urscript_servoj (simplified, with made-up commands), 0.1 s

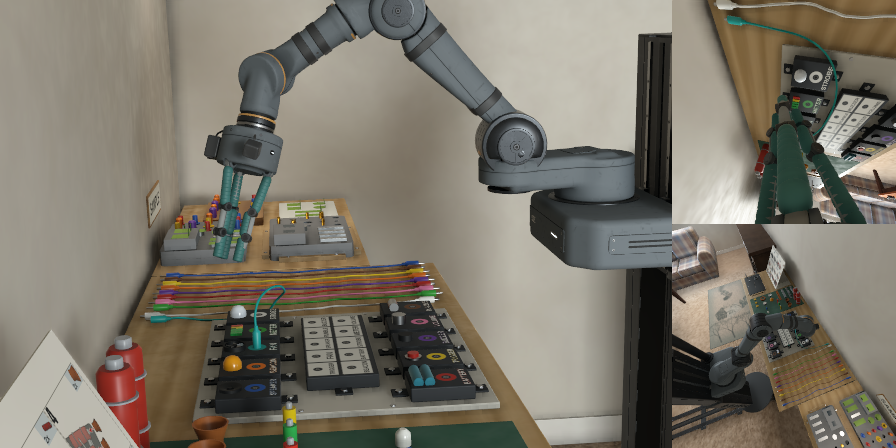R joints -11 15 33 90 11 53 11, 691 90 141, 26 28 -92, -64 -67 -38, 23. Torso joints 712. Camera 596 1640 515, -5 -98 -21, -100 6 -3
servoj([-0.1988, 0.2574, 0.5774, 1.5658, 0.1845, 0.9205, 0.1875])
rq_move(210)
set_torso([0.712])

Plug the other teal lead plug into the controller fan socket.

servoj([-0.2054, 0.3202, 0.5426, 1.7040, 0.3917, 0.7384, 0.1608])
